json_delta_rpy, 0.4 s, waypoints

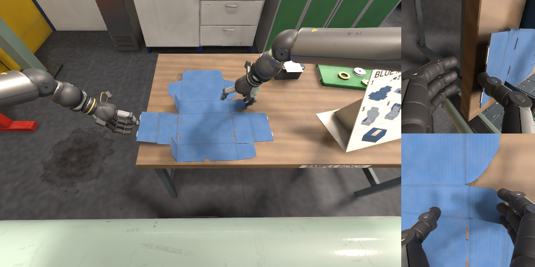R 643 -151 60, 30 24 -92, 10 -97 -22, 86, tips 0 -52 145, 23 51 147, 0 51 147, -23 57 146. L 532 272 27, 5 -61 -79, -2 -79 61, 31, tips 0 24 144, 23 -25 146, 0 -25 147, -23 -24 147. Base. Head -1 58. Camera 124 -1 609, 53 -1 -85, -1 -100 0

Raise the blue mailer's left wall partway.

{"right": {"position": {"x": -40.2, "y": 54.7, "z": -6.0}, "rotation": {"roll": -8.5, "pitch": 10.7, "yaw": -1.8}, "grip": 0.80, "thumb": {"thumb_x": 0.0, "thumb_y": -7.9, "thumb_z": -0.1}, "index": {"index_x": 0.0, "index_y": 6.7, "index_z": -0.1}, "middle": {"middle_x": 0.0, "middle_y": 7.5, "middle_z": -0.1}, "ring": {"ring_x": 0.0, "ring_y": 0.8, "ring_z": 0.6}}, "left": {"position": {"x": -5.2, "y": -12.8, "z": -3.3}, "rotation": {"roll": -0.1, "pitch": 0.0, "yaw": 0.9}, "grip": 0.29, "thumb": {"thumb_x": 0.0, "thumb_y": 5.2, "thumb_z": 1.2}, "index": {"index_x": 0.0, "index_y": 0.3, "index_z": 0.3}, "middle": {"middle_x": 0.0, "middle_y": -0.7, "middle_z": 0.1}, "ring": {"ring_x": 0.0, "ring_y": -0.7, "ring_z": 0.1}}, "base": {"forward": -0.1, "left": 0.1, "turn_left": 0.0}}
